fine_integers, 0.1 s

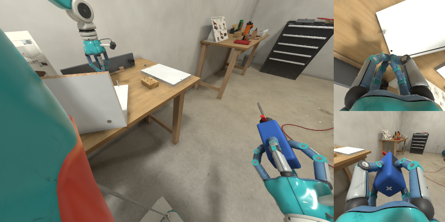R 407 -25 92, 89 46 3, 35 -62 -70, 34, tips 0 -23 122, 24 0 122, 0 25 122, -24 0 122. L 292 658 111, 0 0 -100, -7 -100 0, 3, tips 0 8 123, 8 0 123, 0 -9 123, -9 0 123. Base. Head 45 42. Camera 135 59 324, 52 53 -67, 71 -71 0
40691,-2505,9231,-17229,2588,-14565,3446,0,-2313,12198,2360,0,12169,0,2474,12223,-2426,0,12176,29174,65794,11090,-31348,1171,-7,306,0,752,12298,802,0,12284,0,-894,12320,-861,0,12265,0,0,0,7865,7332

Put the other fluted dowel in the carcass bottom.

40708,-2504,9279,-17202,2585,-14581,1974,0,1196,9503,-2340,600,7669,-100,-2526,7323,2374,500,7176,27087,66936,8873,-31186,2806,97,0,0,-48,11877,-342,0,11689,0,314,11681,197,0,11709,8,1,-1,7861,7332
